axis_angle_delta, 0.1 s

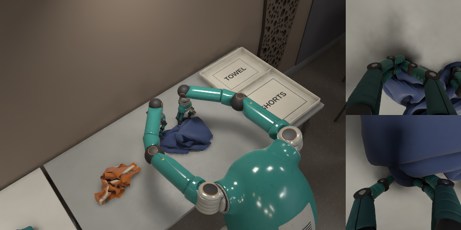R 655 -53 819, 0 1 -100, -16 99 1, 42, tips 0 -29 145, 12 30 146, -12 30 146. L 653 125 838, 1 -1 -100, 21 -98 1, 0, tips 0 4 142, 12 -6 145, -12 -7 144. Base. Camera -383 630 2367, 55 -32 -77, -57 -82 -7

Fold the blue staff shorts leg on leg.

right position: 0.0 0.0 -0.3; rotation: -0.83 -0.23 -0.51 0.3; gripper: 3.1; thumb: 0.0 0.8 -0.2; index: 0.0 -0.6 -0.1; middle: 0.0 -0.6 -0.1
left position: 0.0 0.0 0.0; thumb: 0.0 -1.7 -1.0; index: 0.0 1.5 -0.7; middle: 0.0 1.5 -0.7
base: 0.0 0.0 0.0
